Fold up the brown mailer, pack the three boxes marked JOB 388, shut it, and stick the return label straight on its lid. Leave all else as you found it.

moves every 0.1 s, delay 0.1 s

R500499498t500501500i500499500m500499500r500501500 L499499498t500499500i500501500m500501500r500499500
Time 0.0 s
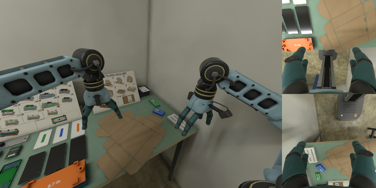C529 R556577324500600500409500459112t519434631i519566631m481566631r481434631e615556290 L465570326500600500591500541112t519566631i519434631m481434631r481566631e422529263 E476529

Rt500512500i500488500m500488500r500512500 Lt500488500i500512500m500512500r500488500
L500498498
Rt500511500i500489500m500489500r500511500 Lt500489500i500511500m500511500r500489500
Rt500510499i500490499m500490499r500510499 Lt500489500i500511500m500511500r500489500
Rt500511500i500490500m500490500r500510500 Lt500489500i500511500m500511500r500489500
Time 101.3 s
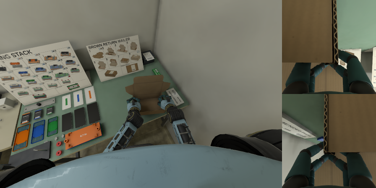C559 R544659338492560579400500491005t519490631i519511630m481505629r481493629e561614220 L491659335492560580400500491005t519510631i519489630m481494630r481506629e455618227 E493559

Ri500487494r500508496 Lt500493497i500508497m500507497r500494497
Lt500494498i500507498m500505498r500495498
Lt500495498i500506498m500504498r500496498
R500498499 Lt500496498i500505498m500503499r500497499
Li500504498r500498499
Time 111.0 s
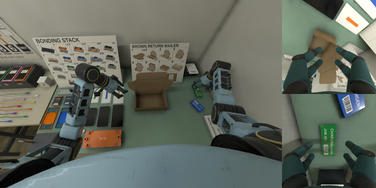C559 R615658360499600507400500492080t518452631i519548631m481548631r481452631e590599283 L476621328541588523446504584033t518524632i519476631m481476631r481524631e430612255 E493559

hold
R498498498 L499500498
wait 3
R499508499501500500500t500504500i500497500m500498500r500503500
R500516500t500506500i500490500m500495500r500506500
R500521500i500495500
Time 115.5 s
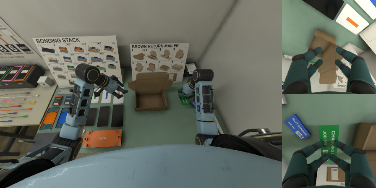C559 R570646334500600509400501494029t518478630i519522630m481509626r481492626e572617257 L476621329541588523446504584033t518524632i519476631m481476631r481524631e430612255 E493559

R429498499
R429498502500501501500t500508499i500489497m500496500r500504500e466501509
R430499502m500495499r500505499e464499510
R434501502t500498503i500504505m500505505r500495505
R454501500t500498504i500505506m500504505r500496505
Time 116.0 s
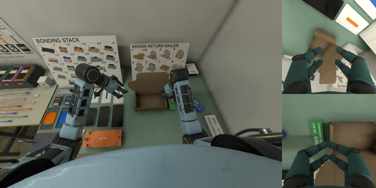C559 R545646334500600508400501495000t518490628i519506626m481507626r481493627e562617259 L476621328541588523446504584033t518524632i519476631m481476631r481524631e430612255 E493559

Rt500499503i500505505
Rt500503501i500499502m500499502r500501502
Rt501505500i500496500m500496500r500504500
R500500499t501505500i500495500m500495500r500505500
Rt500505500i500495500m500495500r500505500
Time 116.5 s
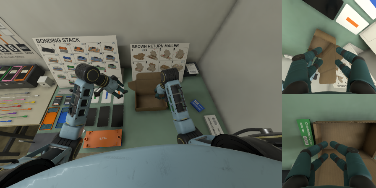C559 R537646334500600509400500495002t518491631i519509631m481509631r481491631e556617260 L476621328541588523446504584033t518524632i519476631m481476631r481524631e430612255 E493559

Rt500504500m500496500
Rt500492504i500509504m500509504r500491504
Rt500472505i500530505m500533505r500470505
Rt500445500i500551501m500547502r500448501
Rm500551497r500455499
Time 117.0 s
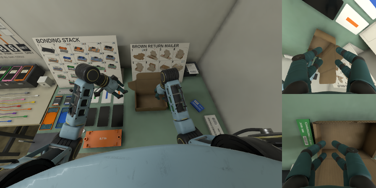C559 R537646334500600509400500495028t519477636i519521636m481522636r481479636e556617260 L476621328541588523446504584033t518524632i519476631m481476631r481524631e430612255 E493559

Rt500469495i500535495r500465495
Rt500486496i500520495m500520495r500480495
hold
Rr500495498
R503499498
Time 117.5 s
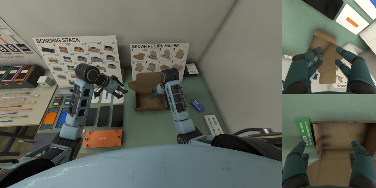C559 R537646334500600509400500495112t519434631i519565632m481565631r481435632e556617260 L476621328541588523446504584033t518524632i519476631m481476631r481524631e430612255 E493559

R518499494499500500500
R536498489497499500500
R552498485496499500500
R561499483495498499500
R564502483495498499500
